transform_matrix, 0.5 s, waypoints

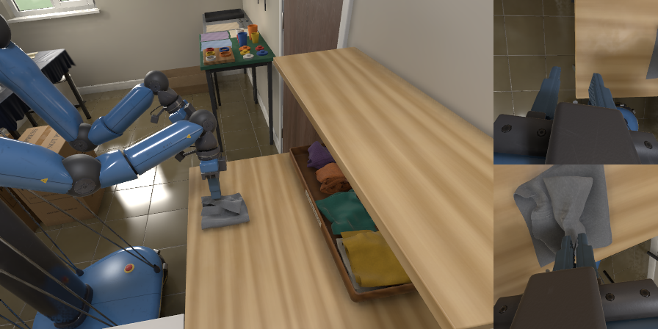R 586 -18 71, 0 -29 -96, -7 -95 29, 8. L 545 226 135, 42 -7 -91, -18 -98 0, 39. Base. Camera 645 -606 668, 6 76 -65, 99 -14 -8
right matrix: 0.998 -0.070 0.000 0.586 -0.066 -0.954 -0.293 -0.018 0.021 0.293 -0.956 0.071; gripper: 0.008
left matrix: 0.892 -0.178 0.415 0.545 -0.163 -0.984 -0.073 0.226 0.421 -0.003 -0.907 0.135; gripper: 0.039
base: 0.000 0.000 0.000

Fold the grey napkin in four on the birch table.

right matrix: 1.000 -0.011 0.002 0.594 -0.011 -0.999 -0.034 -0.065 0.003 0.034 -0.999 0.057; gripper: 0.009
left matrix: 0.892 -0.178 0.415 0.545 -0.163 -0.984 -0.073 0.227 0.421 -0.003 -0.907 0.135
